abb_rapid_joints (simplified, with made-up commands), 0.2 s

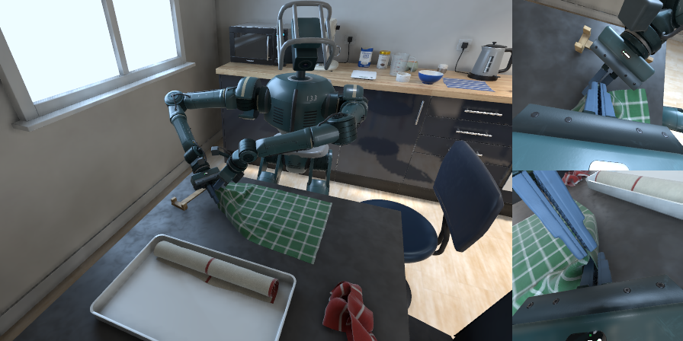R joints 76 79 -106 118 -59 9 -53, 445 -217 43, 54 67 -50, 78 -62 1, 4. L joints 97 -5 -106 73 -60 43 -30, 435 -217 101, -6 -59 -81, -99 10 0, 3. Torso joints 273. Base. Camera 1214 147 705, -81 -23 -54, -27 96 0
T_ROB_R: MoveAbsJ [75.5,79.0,-105.8,118.2,-59.1,8.9,-52.8], v10, fine, tool0;
T_ROB_R: g_MoveTo 4.0;
T_ROB_L: MoveAbsJ [97.4,-5.1,-106.5,73.0,-60.2,43.0,-29.7], v10, fine, tool0;
T_ROB_L: g_MoveTo 2.8;
Set_torso [273.2];
Set_base [0.0,0.0,0.0];

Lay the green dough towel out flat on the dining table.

T_ROB_R: MoveAbsJ [74.0,79.1,-104.6,118.0,-57.6,8.9,-54.7], v30, fine, tool0;
T_ROB_R: g_MoveTo 7.0;
T_ROB_L: g_MoveTo 5.9;
